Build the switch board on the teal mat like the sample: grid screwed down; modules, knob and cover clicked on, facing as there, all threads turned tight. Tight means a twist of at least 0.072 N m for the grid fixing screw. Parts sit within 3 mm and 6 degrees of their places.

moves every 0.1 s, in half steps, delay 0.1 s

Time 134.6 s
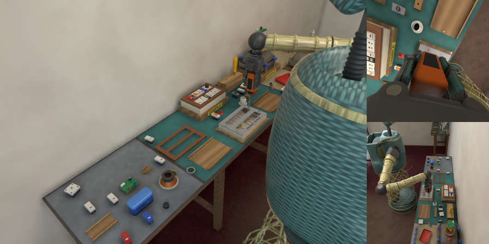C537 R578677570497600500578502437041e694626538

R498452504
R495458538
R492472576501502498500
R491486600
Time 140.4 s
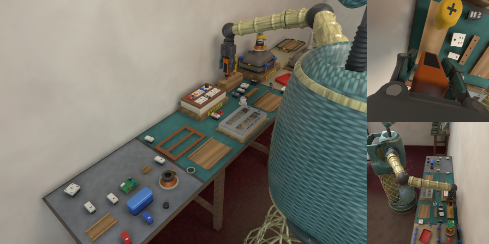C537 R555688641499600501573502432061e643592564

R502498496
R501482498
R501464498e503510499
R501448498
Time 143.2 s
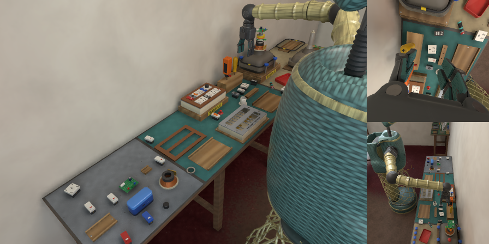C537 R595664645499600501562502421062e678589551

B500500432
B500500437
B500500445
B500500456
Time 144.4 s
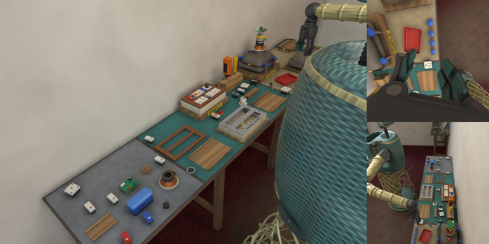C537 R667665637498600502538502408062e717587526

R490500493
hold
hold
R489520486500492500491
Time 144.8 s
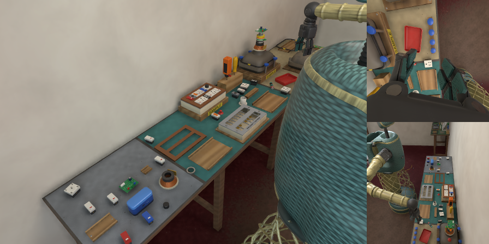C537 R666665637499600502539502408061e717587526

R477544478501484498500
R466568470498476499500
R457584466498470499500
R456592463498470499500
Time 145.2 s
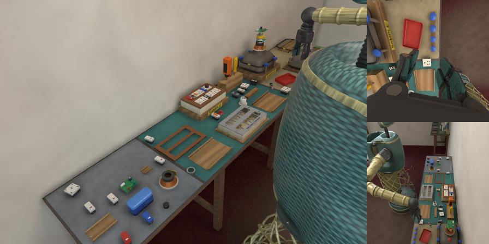C537 R661672632499600502549502413053e717589526

R456590463500470500500
R456588463500470500500e486530515
R457590461498472499500
R466590470499482502500
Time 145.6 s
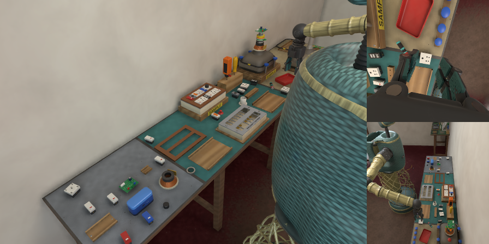C537 R651691625501600502567501426053e714592529

R477582482499492502500
R491562491
R501538498
R504520500
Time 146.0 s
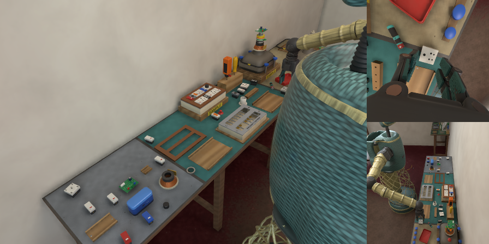C537 R644708620501600501574500432053e709595533

R505510503
R505508503
R505510503
hold
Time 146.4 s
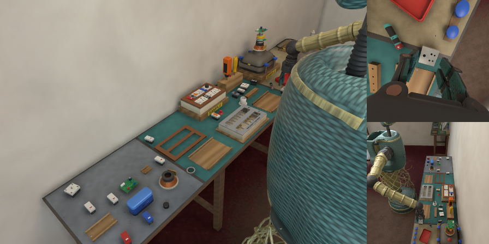C537 R644710620501600501573501432052e708596534

R502504501
hold
R495498496
hold
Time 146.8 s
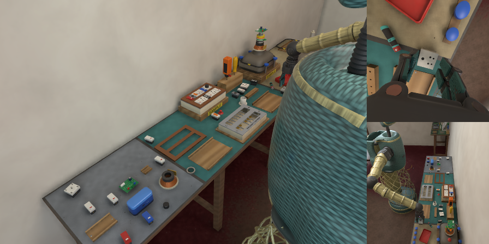C537 R646712620500600501573501432053e708596534

hold
hold
hold
hold
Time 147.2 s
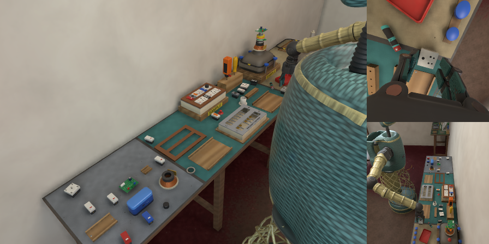C537 R646712620500600501573501432053e708596534

hold
R497500496
hold
hold
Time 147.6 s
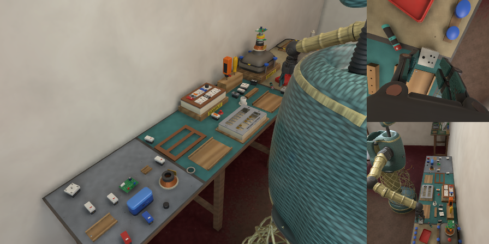C537 R645711620500600501573501432053e708596534

hold
hold
R502514501
R502526501
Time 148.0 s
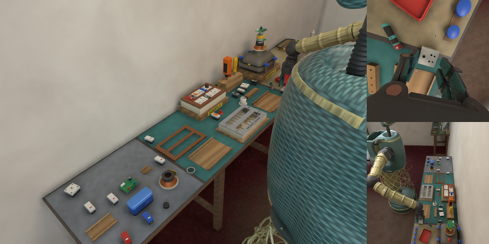C537 R645711619500600501573501432053e708596534

R502530501e496514503
R503524499
R501510498
hold
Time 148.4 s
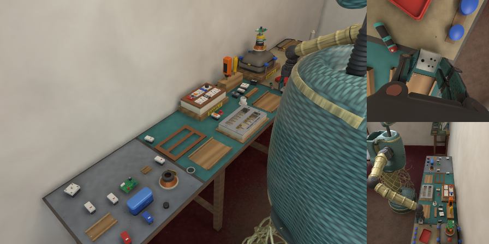C537 R645717620500600501573501432053e706599535

hold
R495496497502500501482
hold
R499498497
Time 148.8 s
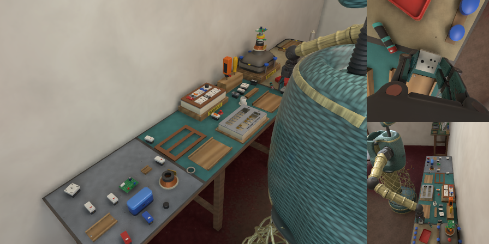C537 R645718620500600501573501432053e706599535

hold
R498494499
R498472499
R499446497
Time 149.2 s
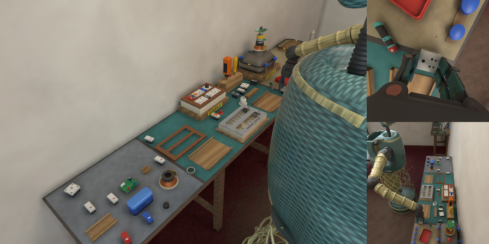C537 R645717620500600502573501432045e707598535

R494420490
R482410478
R461430457e521490484
R440458435498500499500e515492487
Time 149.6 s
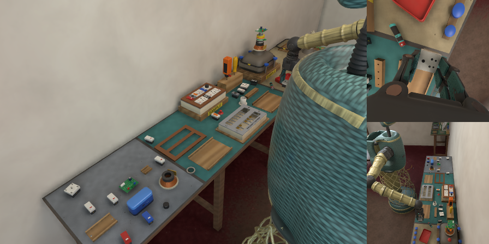C537 R643702618499600502573502432045e712594531

R428482423e504492495
R427494418e497492501
R426500415e490496506
R425500417e487496509
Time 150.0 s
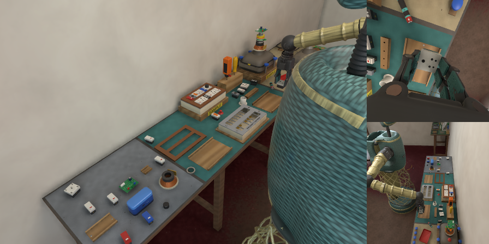C537 R629696603500600502573501432045e714592530

R427500418e483496512
R428502419e474490516
R430502419e472486517
R428500419e465490521
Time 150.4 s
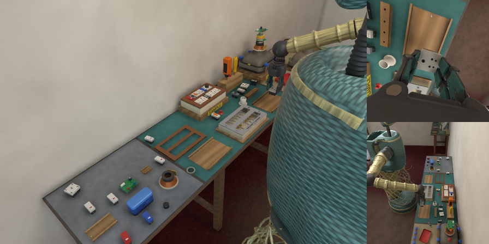C537 R613697585500600502573501432045e710590532

R425498417e459488525
R427498418e452482526
R428500419e449484527
R428500419e444486528
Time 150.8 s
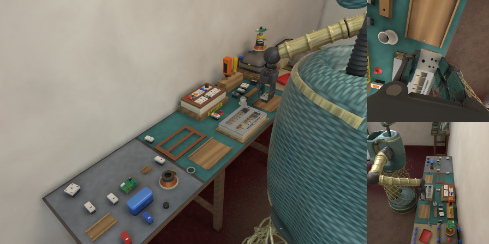C537 R595697565500600502573501432045e698586539

R429504421e434486530
R434512426e430490530
R452522448e444500524
R476530473e468510516
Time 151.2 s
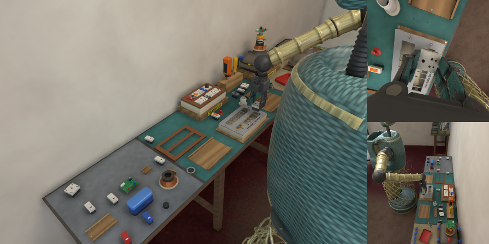C537 R580699549500600502573501432045e684584545

R492524489
R499512497
hold
hold
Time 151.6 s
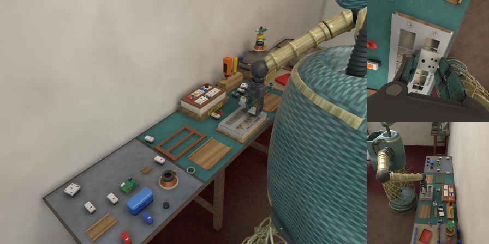C537 R578703547500600501573501432045e683585546

hold
hold
hold
hold
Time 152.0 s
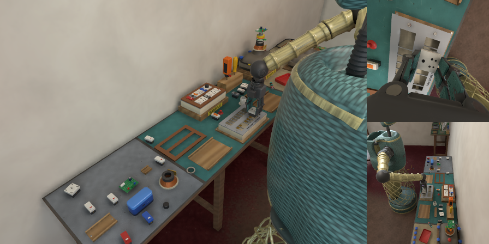C537 R578703547500600502573501432045e683586546

hold
R499498502
hold
R500500500
hold
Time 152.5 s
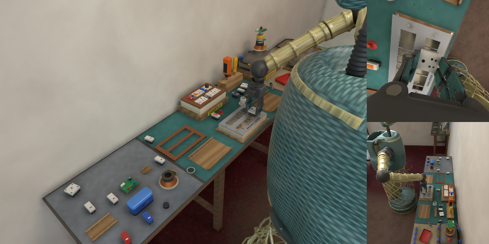C537 R578703547500600502573501432045e683585546

hold
R498510499500502500500
R499522497
R499526497
R498526499
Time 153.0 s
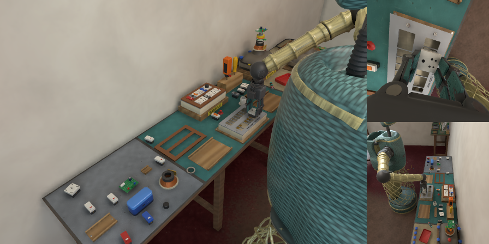C537 R578706547500600501573501431045e681587547

R500528500
R501532498e486516506
R498530499e493518505
R499530497e488518506
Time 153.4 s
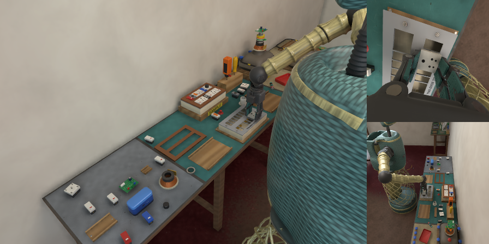C537 R578711547500600502573501431045e679588548

R501532498e491518505
R501530498
R501522498
R501512498
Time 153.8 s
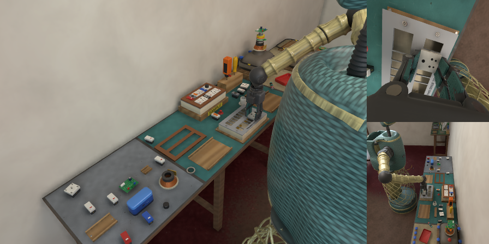C537 R578712547500600502573502431045e679589548

R501504498
R501496498
hold
hold
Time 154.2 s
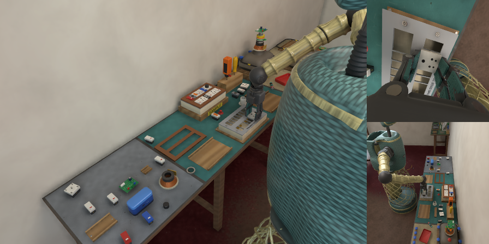C537 R578712547500600502573501431045e679589548

hold
hold
R498498499500502500510
R498498499500502500508
hold
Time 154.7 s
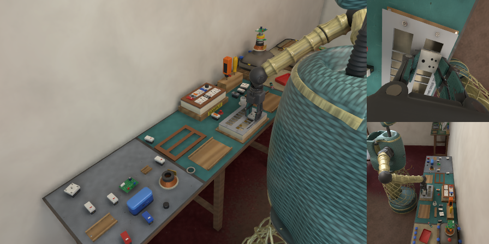C537 R578712547500600502573501431048e679589548

hold
R500496500
R499474502
R499452511e518484491
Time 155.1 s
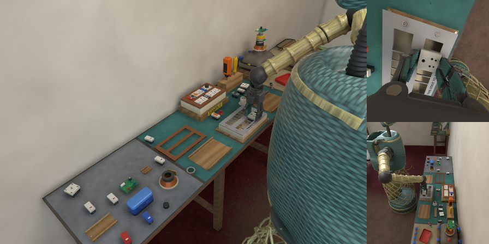C537 R578711547500600502572501431053e679588548

R495454547e512486493
R492472585e501492498
R491488605e489498504
R491496609e483502507
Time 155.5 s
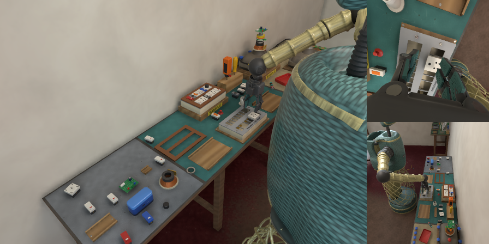C537 R578703557500600502572501431053e681586547

R492500607500498500500e475504510
R492500607e468504511
R491500609e465506512
R491500609e464516514
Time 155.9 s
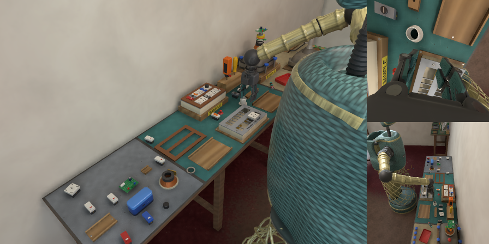C537 R576702581500600500573500431053e676586549

R491500609e462518515
R491502609e455514514
R491506607e450522516
R491516600e451528514
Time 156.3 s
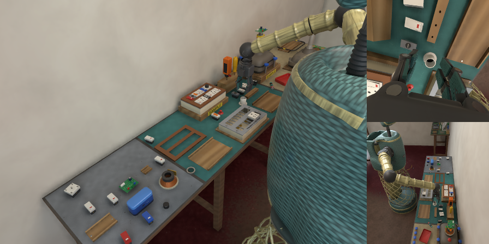C537 R575703608500600500573500432053e665591553

R495536571e454530513
R496548540e467530508
R498536517e485522504
R498518504
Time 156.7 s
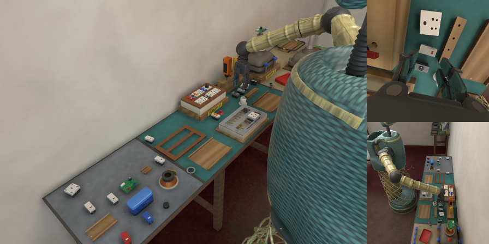C537 R574709621500600500573500431053e658596555

hold
R499502497
R499500497
hold
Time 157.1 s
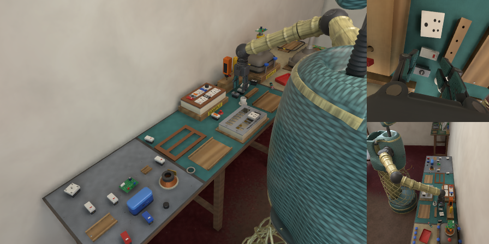C537 R574712622500600501573501432053e657598555

R500500500
R500512500
R499524502
R499526502
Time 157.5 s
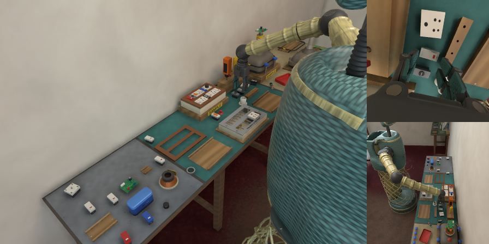C537 R574714622500600501573501432053e656598555

R497520501
R499510497
R499502497
hold
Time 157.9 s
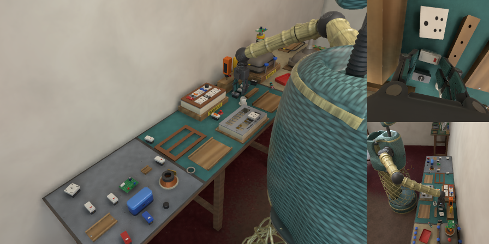C537 R574717622500600501573501431053e655600555

R498500499500502500482
hold
hold
hold
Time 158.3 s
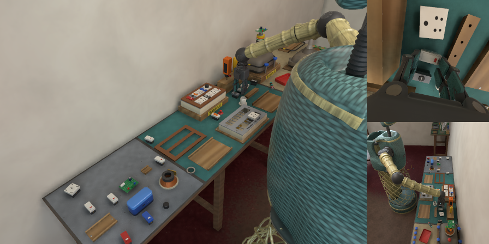C537 R574718623500600501572501431045e655600555

R499494497
R498472499
R499446497e518476495
R501422489e529462492
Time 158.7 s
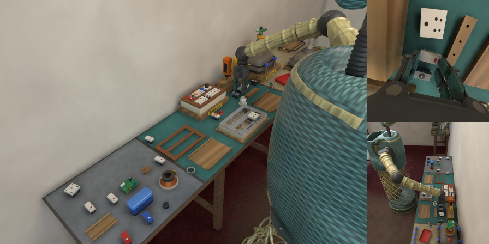C537 R574714622500600501572501431044e655599555

R501410476e534454490
R498428445e539458488
R496458416e543462485
R497482401e539476488
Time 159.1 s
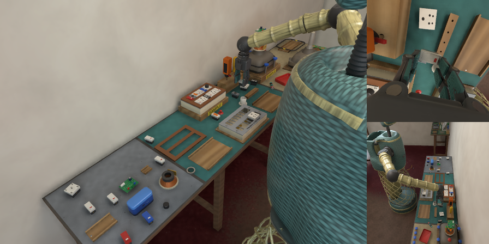C537 R574698614500600502572501431044e663590553

R496494394498498499500e535480488
R497502392e532486489
R497500392e529490490
R497500392e522488491
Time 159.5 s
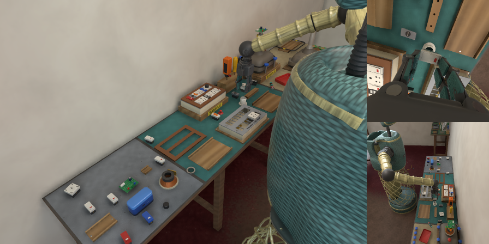C537 R573697591500600502573502431044e671585550

R495500391e517490493
R495502391e512492494
R496500394e509492495
R496500394e504494497
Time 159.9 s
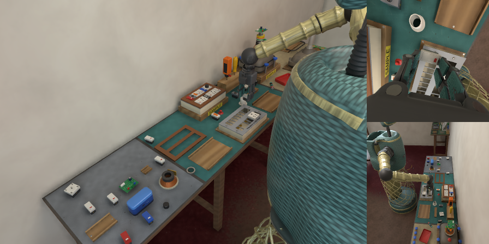C537 R571697568500600502573502431044e675583548

R496502394e503498499
R497508396e495500502
R497516405e487502505
R497524434e481506506
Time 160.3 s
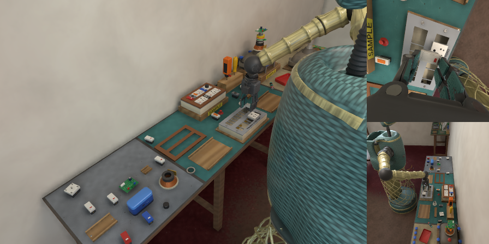C537 R571698545500600502573501431044e676582548

R499530466e486512506
R499524488e493512505
R499512497
hold
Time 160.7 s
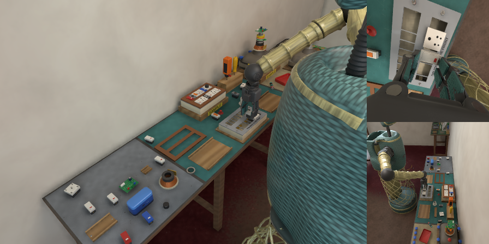C537 R570703539500600501573501431044e673584549

hold
hold
R500500500
hold
hold
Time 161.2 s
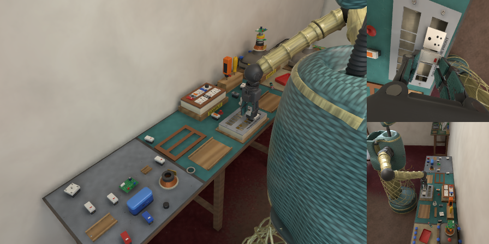C537 R570703539500600501573501431044e673584549

R499510497
R500524496
R499528497
R500526500
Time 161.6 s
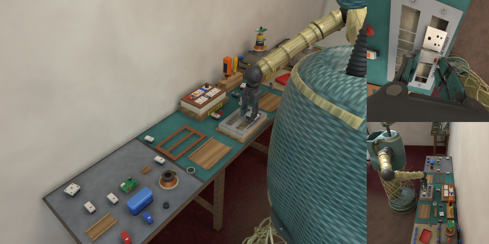C537 R570706538500600501573501431044e671585550

R500528500
R501532498e491522505
R501536498
R501540498
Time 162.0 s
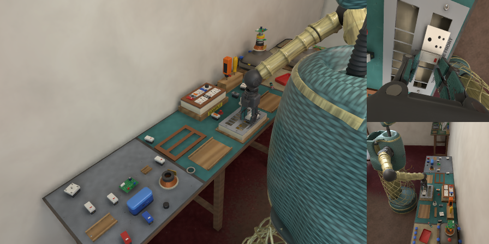C537 R570711538501600502573501431044e669588551

R500536500
R500530500
R500522500
R503512499
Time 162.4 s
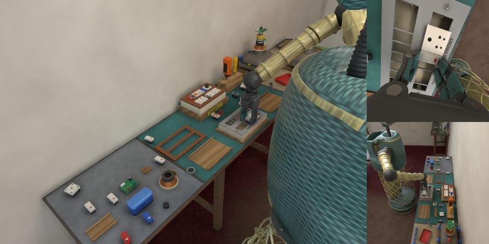C537 R570712538501600503573501431044e668587551

R503504499
R500496500
hold
hold
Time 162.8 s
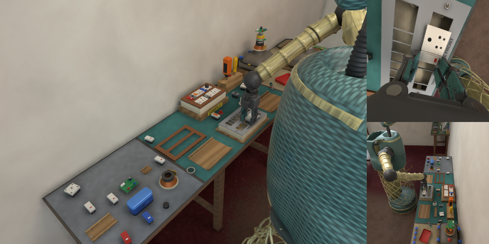C537 R570712538500600502573501432044e668587551

hold
R499498497
R501502498500500500510
R501502498500500500508
